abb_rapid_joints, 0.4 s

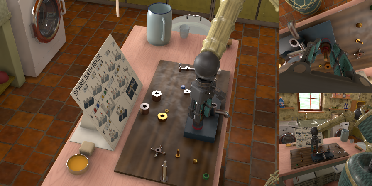R joints 133 21 55 110 -54 -66 -65, 641 17 976, 0 0 -100, 73 68 0, 40. Torso joints 516. Base. Camera 796 1008 1925, 6 -75 -65, -100 -7 0
MoveAbsJ [133.4,21.4,55.0,109.9,-54.4,-65.5,-65.0], vmax, fine, tool0;
g_MoveTo 40.2;
Set_torso [515.6];
Set_base [0.0,0.0,0.0];

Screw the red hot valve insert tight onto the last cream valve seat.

MoveAbsJ [127.1,24.9,62.7,110.1,-60.8,-71.4,-110.7], vmax, fine, tool0;
Set_torso [517.0];
Set_base [0.1,0.0,0.0];
